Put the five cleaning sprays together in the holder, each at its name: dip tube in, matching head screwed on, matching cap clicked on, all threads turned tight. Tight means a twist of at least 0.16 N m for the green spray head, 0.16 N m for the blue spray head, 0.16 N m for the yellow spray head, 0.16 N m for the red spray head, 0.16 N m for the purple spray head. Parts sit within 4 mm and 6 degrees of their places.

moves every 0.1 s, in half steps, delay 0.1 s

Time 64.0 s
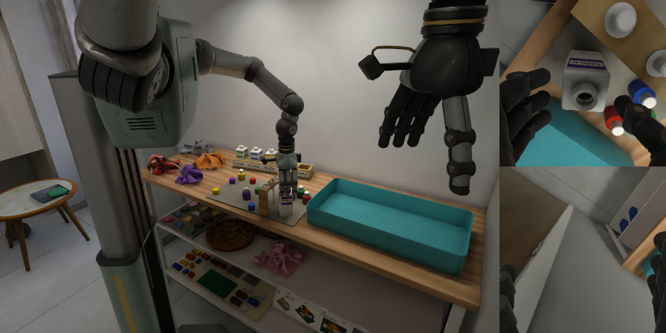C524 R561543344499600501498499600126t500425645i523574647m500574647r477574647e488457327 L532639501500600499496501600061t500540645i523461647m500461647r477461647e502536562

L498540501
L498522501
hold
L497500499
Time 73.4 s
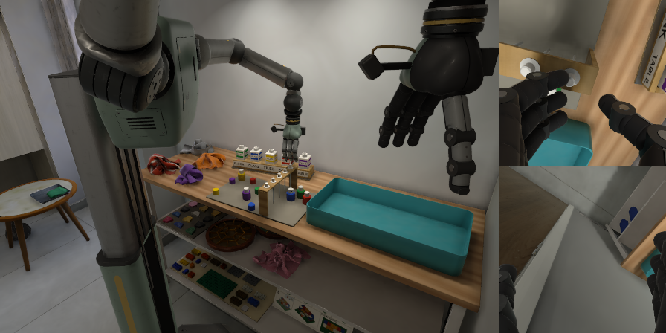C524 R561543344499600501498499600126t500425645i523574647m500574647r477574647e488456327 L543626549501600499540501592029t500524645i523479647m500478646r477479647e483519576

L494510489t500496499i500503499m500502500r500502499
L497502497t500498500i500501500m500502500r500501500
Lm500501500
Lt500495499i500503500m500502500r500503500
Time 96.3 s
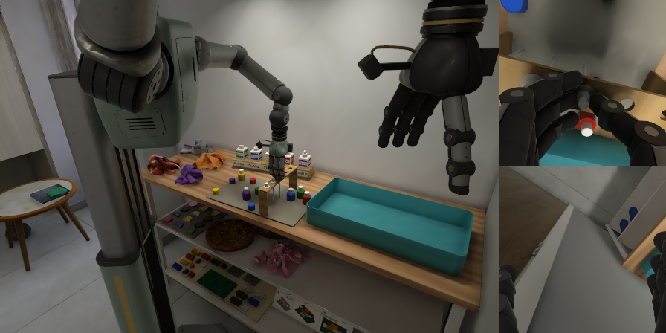C524 R561543344499600501498499600126t500425645i523574647m500574647r477574647e488457327 L527635526500600499540501592009t500515646i523491647m500488648r477491647e486525575

Lt500494498i500501499m500505499r500500499
Lt500492498i500501499m500506499r500500499
hold
hold
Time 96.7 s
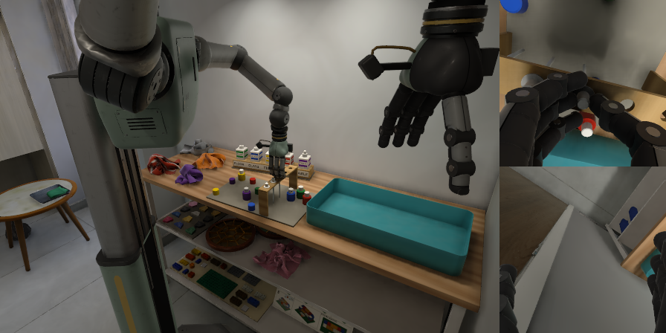C524 R561543344499600501498499600126t500425645i523574647m500574647r477574647e488457327 L527635526500600499540501592009t500514645i523495646m500487647r477494646e486525575

hold
L498486501
L498466501
L498438501t500495498m500508497
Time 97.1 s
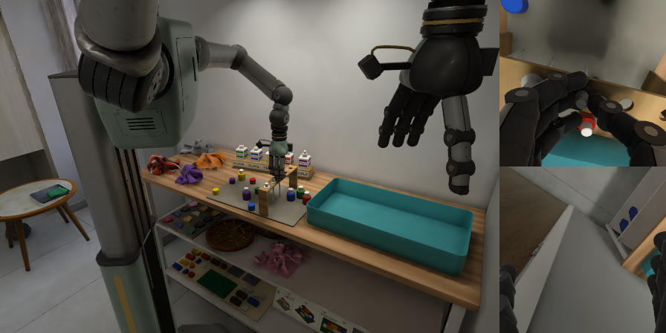C524 R561543344499600501498499600126t500425645i523574647m500574647r477574647e488457327 L527634526500600499540501592009t500512645i523495646m500486648r477494646e486524575

L498416501500500500500
L497406499
L498408501
L499428509
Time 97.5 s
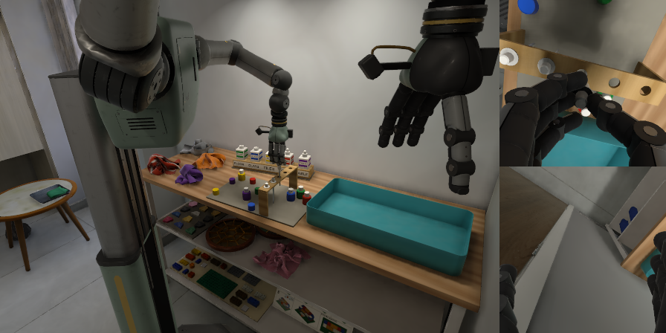C524 R561543345499600501498499600126t500425645i523574647m500574647r477574647e488457327 L527618526500600499540501592008t500512645i523495646m500486648r477494646e481519577

L499450523
L498470555498500501500
L496486581
L493494599498500501500
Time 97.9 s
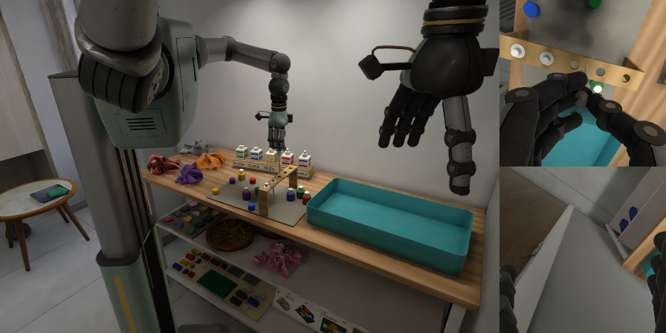C524 R562544344499600501498499600126t500425645i523574647m500574647r477574647e488457327 L527606535500600498540502592008t500512645i523495646m500486648r477494646e471516581

L492494607
L492496607
L495498604501500502500
L495498604499500503500
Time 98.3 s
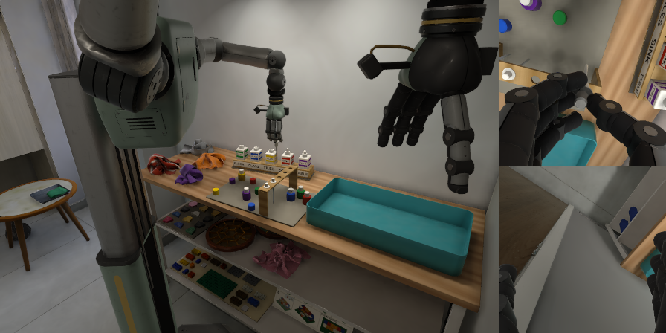C524 R561543345499600501498499600126t500425645i523574647m500574647r477574647e488457327 L526605558500600497540503592008t500512645i523495646m500486648r477494646e459517583

L495498604m500509497
L494500607
L493500605500500500500
L493498605
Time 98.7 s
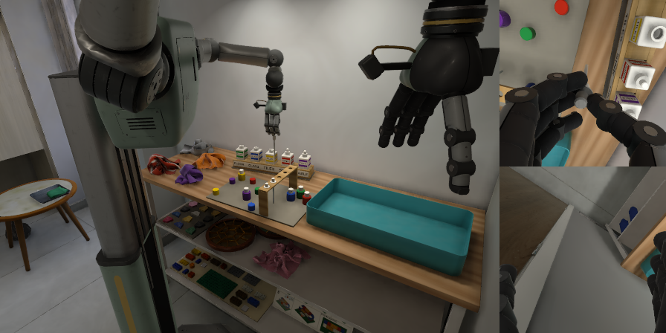C524 R561543345499600501498499600126t500425645i523574647m500574647r477574647e488457327 L526606578498600496540504592008t500512645i523495646m500486648r477494646e456517583

L494498600500500500500
L493498592
L496498575
L497502549
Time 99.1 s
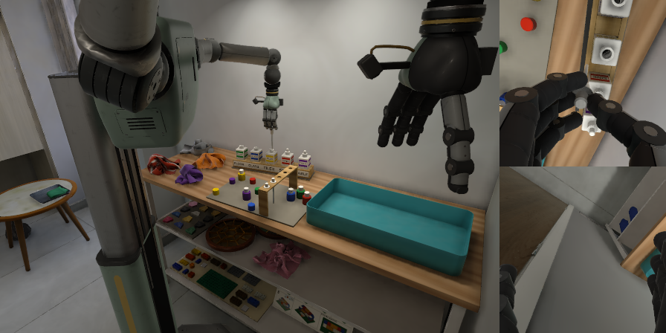C524 R561543345499600501498499600126t500425645i523574647m500574647r477574647e488457327 L525606602498600495540506592008t500512645i523495646m500486648r477494646e459517583

L497504530
L497502511
hold
L497498497
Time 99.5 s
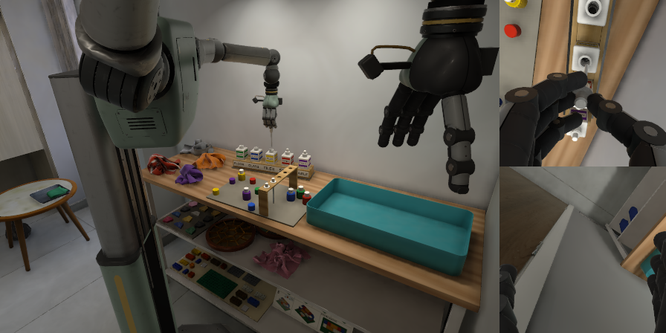C524 R561543345499600501498499600126t500425645i523574647m500574647r477574647e488457327 L525607608499600495540505592008t500512645i523495646m500486648r477494646e461517583

hold
hold
L497502497t500496499
L497508497498500501500
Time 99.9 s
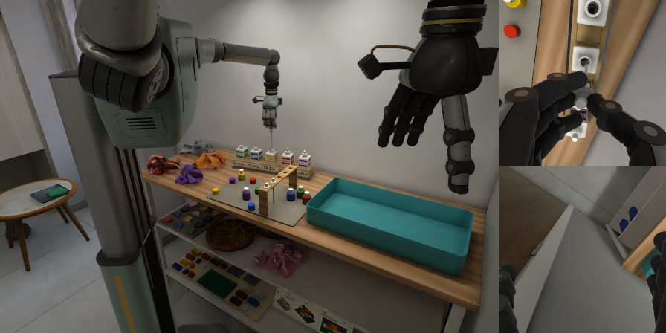C524 R561543345499600501498499600126t500425645i523574647m500574647r477574647e488457327 L524607608499600495540505592008t500512645i523495646m500486648r477494646e461517583

L494510495
L496510495
L495516497500500500500
L497524497
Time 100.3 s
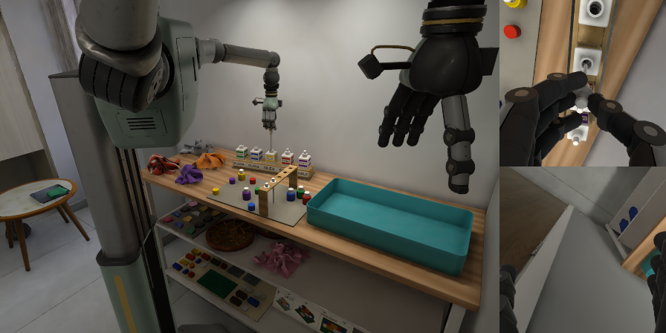C524 R561543345499600501498499600126t500425645i523574647m500574647r477574647e488457327 L524610607498600494540506592008t500513645i523495646m500487648r477494646e461518583

L497538499
L499552498
L499560496
L497562497
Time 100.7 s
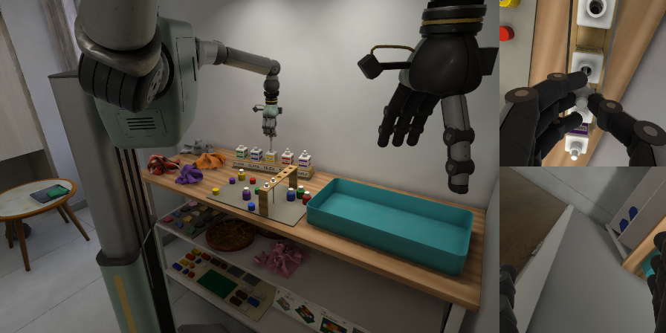C524 R561543345499600501498499600126t500425645i523574647m500574647r477574647e488457327 L524621607498600494540506591008t500513645i523495646m500487648r477494646e464520582

L497558499
L497548499
L497536497
L497526497
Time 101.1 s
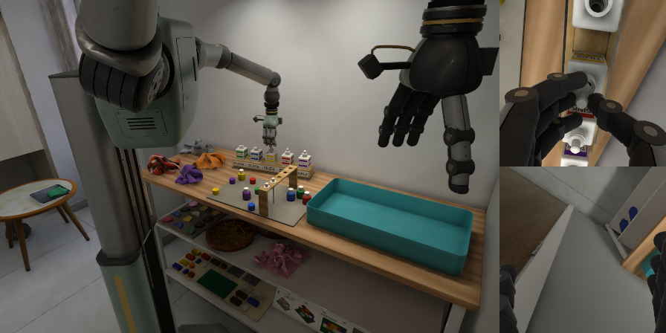C524 R561543345499600501498499600126t500425645i523574647m500574647r477574647e488457327 L524633607498600494540507591008t500513645i523495646m500487648r477494646e468524581

L497516497
L499508498
L499502498
hold
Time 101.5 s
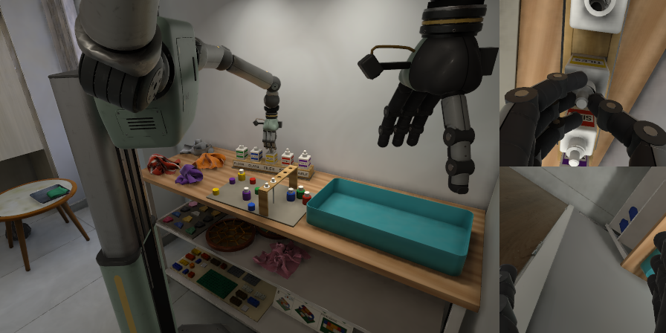C524 R561543345499600501498499600126t500425645i523574647m500574647r477574647e488457327 L524636607498600494540506592008t500513645i523495646m500487648r477494646e469525581

L497498497
hold
Lt500496499m500507498
Lt500499500m500502499
Lt500501500m500499500
Li500499500r500499500
Lt500501500i500498500m500499500r500498500
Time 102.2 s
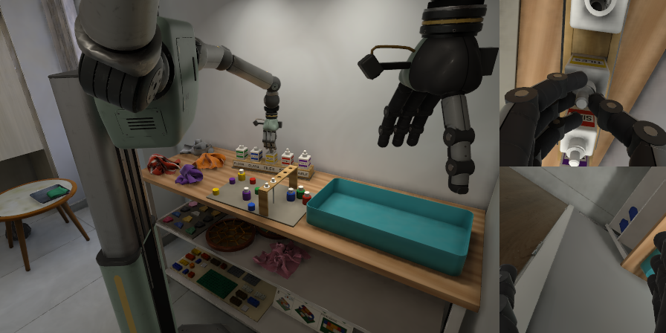C524 R561543345499600501498499600126t500425645i523574647m500574647r477574647e488457327 L524636607498600494540506592010t500514646i523495646m500486648r477494646e469525581

Lt500501500m500499500
Lt500504500i500496500m500497500r500496500
Lt500507499i500491500m500495499r500492500
Lt500509499i500490501r500491501
Lt500505499i500491501m500498499r500492501
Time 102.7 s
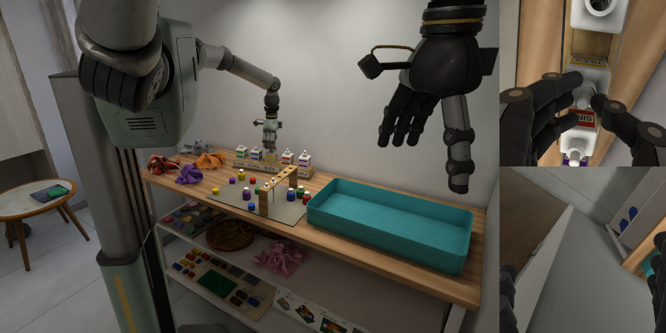C524 R561543345499600501498499600126t500425645i523574647m500574647r477574647e488457327 L524636607498600494540506592020t500519645i523487646m500482647r477487646e469525581

Lt500501500
hold
L497494499t500498500
L497480499
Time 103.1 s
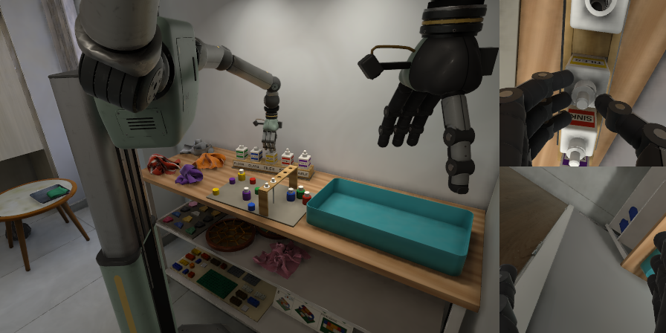C524 R561543345499600501498499600126t500425645i523574647m500574647r477574647e488457327 L524636607498600494540506592022t500521645i523482647m500481647r477482647e469525581

L498464492t500501500i500499500r500499500
L497462470t500501500
L496468440r500499500
L495478411502500499500
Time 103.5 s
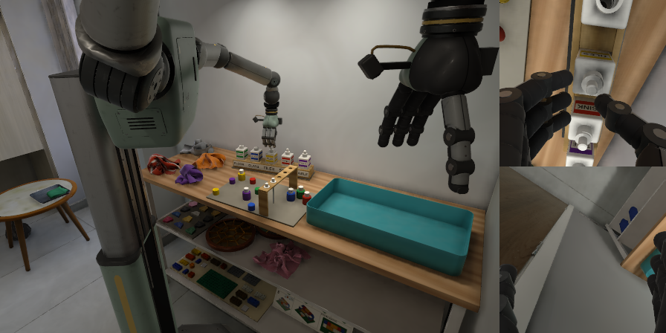C524 R561543345499600501498499600126t500425645i523574647m500574647r477574647e488457327 L524629601498600494540506592022t500521645i523481647m500481647r477482647e464522582

L493484393
L494490387
L493494385501500497500
L492496383
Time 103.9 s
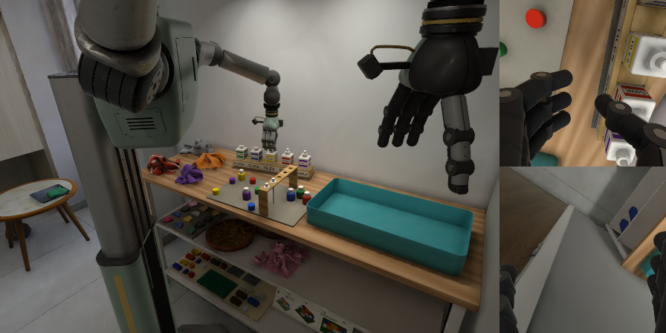C524 R561543345499600501498499600126t500425645i523574647m500574647r477574647e488457327 L523627578499600496540504592022t500521645i523481647m500481647r477481647e458520583

L493496385
L495498384500502500500
L494498387e536508495
L493498385502500499500e548506491
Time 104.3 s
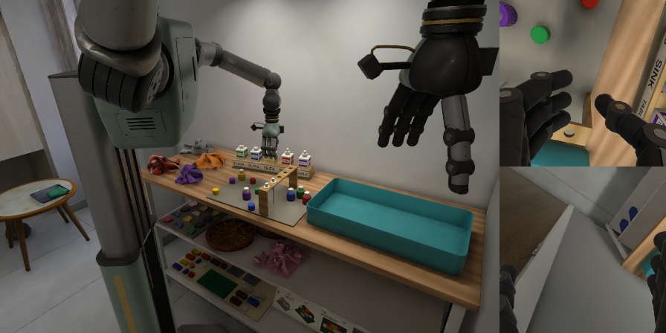C524 R561543345499600501498499600126t500425645i523574647m500574647r477574647e488457327 L522627556499600497540503591022t500521645i523481647m500481647r477481647e460521583

L495498384
L493498385
L494498387500500500500
L493498399
